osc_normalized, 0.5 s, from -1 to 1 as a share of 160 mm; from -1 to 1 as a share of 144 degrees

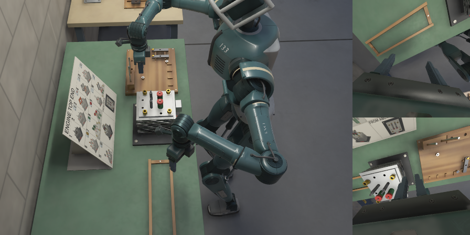R 445 -81 213, 0 0 -100, -1 -100 0, 20. L 300 396 211, 0 -1 -100, -66 -75 1, 82. Base. Camera 367 1119 1382, -4 -62 -79, -100 6 1

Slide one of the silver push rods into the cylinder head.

[0.332, -0.483, -0.212, 0.000, 0.000, 0.000, 0.64, 0.000, 0.000, 0.000, 0.000, 0.000, 0.000, -0.49, 0.000, 0.000, 0.000]
